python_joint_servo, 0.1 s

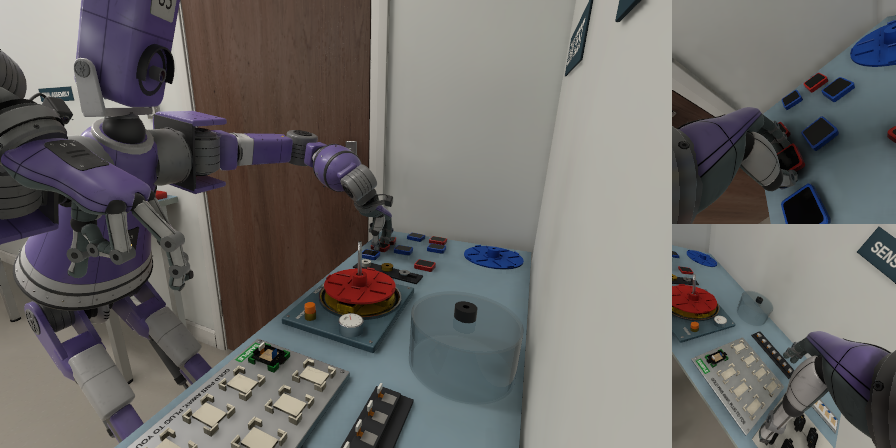R joints 97 65 -28 128 82 -97 33, 447 -230 1033, -1 0 -100, 94 35 0, 96, tips 15 -12 123, 24 105 124, 6 106 125, -10 40 67. L joints 113 77 -94 109 52 -97 120, 453 467 816, 0 0 -100, -6 -100 0, 34, tips 15 -23 124, 23 -72 125, 6 -72 125, -10 -40 64. Torso joints 327. Base. Camera 802 -421 1193, -46 83 -31, 88 48 -2
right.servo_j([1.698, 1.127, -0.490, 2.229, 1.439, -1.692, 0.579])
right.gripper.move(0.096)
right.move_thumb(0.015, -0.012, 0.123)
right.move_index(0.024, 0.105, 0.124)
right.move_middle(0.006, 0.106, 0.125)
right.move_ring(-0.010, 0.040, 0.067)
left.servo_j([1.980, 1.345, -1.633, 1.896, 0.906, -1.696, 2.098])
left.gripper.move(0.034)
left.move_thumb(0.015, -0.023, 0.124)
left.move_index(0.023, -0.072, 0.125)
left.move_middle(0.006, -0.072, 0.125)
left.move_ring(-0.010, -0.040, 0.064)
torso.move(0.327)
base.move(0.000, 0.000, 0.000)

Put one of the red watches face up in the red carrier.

right.move_index(0.023, 0.106, 0.124)
right.move_ring(-0.010, 0.040, 0.066)
left.servo_j([1.987, 1.348, -1.626, 1.905, 0.908, -1.705, 2.087])
left.gripper.move(0.018)
left.move_thumb(0.016, -0.037, 0.122)
left.move_index(0.023, -0.064, 0.124)
left.move_middle(0.006, -0.066, 0.123)
left.move_ring(-0.010, -0.040, 0.061)
